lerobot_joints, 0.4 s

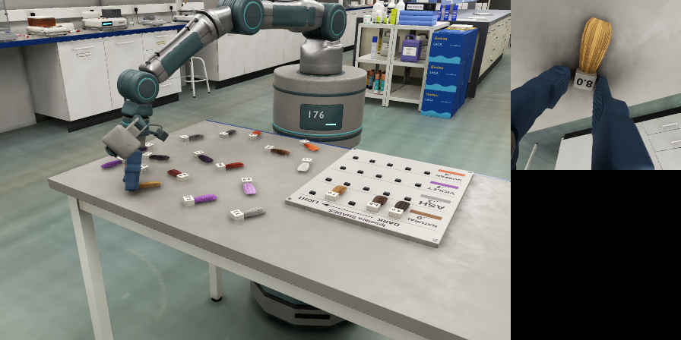R joints 40 79 40 0 50 27, 650 -515 19, 15 -13 -98, 91 39 9, 35. Torso joints 264. Base. Camera 1616 -144 478, -92 -6 -39, -6 100 0
{"j1.pos": 39.7, "j2.pos": 78.6, "j3.pos": 40.1, "j4.pos": -0.1, "j5.pos": 49.7, "j6.pos": 27.4, "grip.pos": 39, "t1.pos": 263.7, "forward.pos": 0.0, "left.pos": 0.0, "turn_left.pos": 0.0}

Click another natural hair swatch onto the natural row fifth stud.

{"j1.pos": 39.7, "j2.pos": 78.9, "j3.pos": 40.1, "j4.pos": 0.0, "j5.pos": 49.4, "j6.pos": 27.4, "grip.pos": 39, "t1.pos": 263.8, "forward.pos": 0.0, "left.pos": 0.0, "turn_left.pos": 0.0}
